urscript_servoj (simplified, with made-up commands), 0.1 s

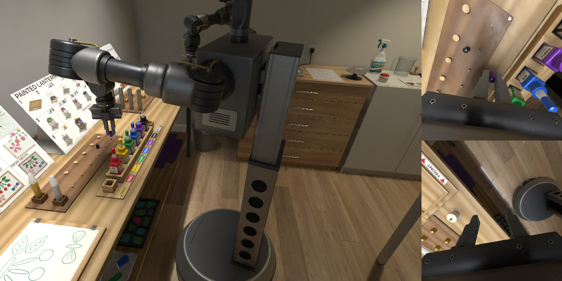R joints 128 63 -132 120 -76 11 -117, 416 -443 174, 0 0 -100, -98 18 0, 50. L joints 100 17 -113 96 -70 7 109, 532 141 93, 1 0 -100, -86 -50 -1, 12. Torso joints 729. Base. Camera -164 882 668, 26 -80 -54, -94 -34 5
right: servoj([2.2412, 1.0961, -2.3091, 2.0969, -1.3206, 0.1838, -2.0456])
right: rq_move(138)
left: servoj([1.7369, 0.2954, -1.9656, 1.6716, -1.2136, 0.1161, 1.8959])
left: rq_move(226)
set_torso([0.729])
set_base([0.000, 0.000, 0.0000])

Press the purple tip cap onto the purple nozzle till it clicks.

right: servoj([2.2410, 1.0969, -2.3090, 2.0987, -1.3201, 0.1827, -2.0443])
left: servoj([1.8173, 0.2193, -1.9393, 1.7708, -1.2126, 0.1724, 2.0681])
left: rq_move(254)
set_base([0.000, 0.000, 0.0003])
